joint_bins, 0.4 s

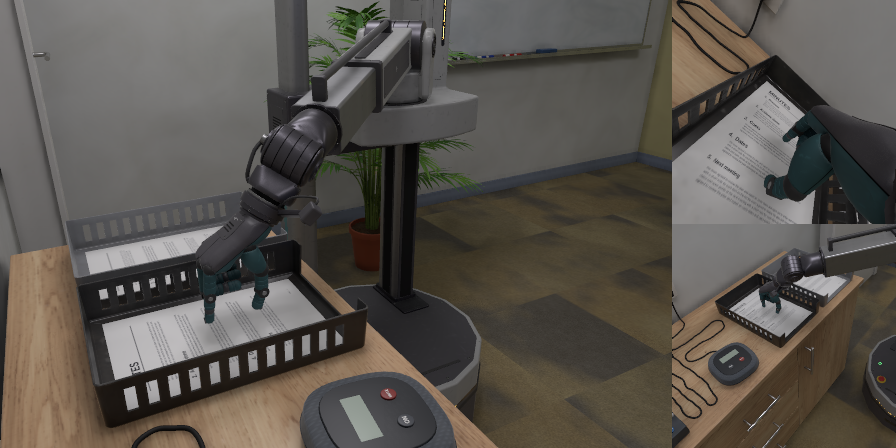R joints 45 83 213 -29 -59 54, 554 -590 803, -1 2 -100, 1 -100 -2, 33, tips 15 12 122, 15 83 123, 6 37 87, -8 31 78, -19 33 70. Torso joints 592. Camera 1230 -770 1216, -82 42 -39, 46 89 -1

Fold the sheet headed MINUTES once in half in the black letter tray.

128 127 130 128 128 129 90 128 128 128 128 128 128 128 128 128 128 128 128 128 128 128 128
